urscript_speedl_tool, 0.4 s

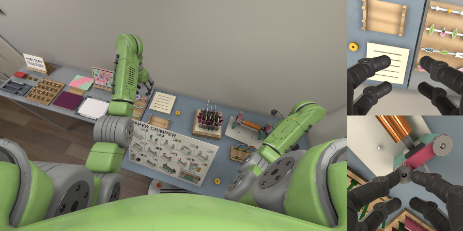R 533 727 272, 8 100 2, 88 -8 47, 11, tips 18 -13 146, 18 15 148, -18 13 146, -18 -13 147. L -159 590 462, 0 100 0, -99 0 15, 34, tips 19 25 147, 18 -25 147, -18 -24 146, -18 25 147. Base. Head 0 62. Camera 855, 0 88 47, 100 0 0

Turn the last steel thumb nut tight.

speedl(in_tool([0.003, 0.016, -0.014, 0.01, -0.01, -0.77]), a=5) # right
rq_move(233) # right
set_thumb([0.002, -0.001, 0.003]) # right
set_index([0.000, -0.003, -0.002]) # right
set_middle([0.000, 0.000, 0.000]) # right
set_ring([0.000, 0.000, 0.000]) # right
speedl(in_tool([-0.001, -0.001, 0.000, 0.00, 0.00, 0.00]), a=5) # left
rq_move(188) # left
set_thumb([0.000, 0.000, 0.000]) # left
set_index([0.000, 0.000, 0.000]) # left
set_middle([0.000, 0.000, 0.000]) # left
set_ring([0.000, 0.000, 0.000]) # left
set_base([0.000, 0.000, 0.000])
set_head([0.00, 0.00])
